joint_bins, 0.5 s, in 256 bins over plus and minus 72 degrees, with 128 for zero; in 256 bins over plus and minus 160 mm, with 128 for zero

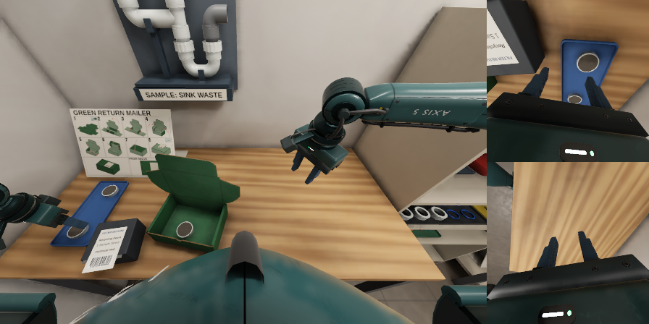R joints 108 47 -104 120 -85 79 -53, 401 -158 253, 10 5 -99, 82 56 11, 40. L joints 98 101 -120 102 86 -57 -9, 330 535 96, 19 -5 -98, 18 98 -1, 71. Torso joints 433. Base. Head 0 45. Camera 110 0 584, 71 0 -71, 1 -100 0

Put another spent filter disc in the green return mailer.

128 128 128 128 128 128 128 92 122 117 118 105 146 147 110 164 128 128 128 128 128 128
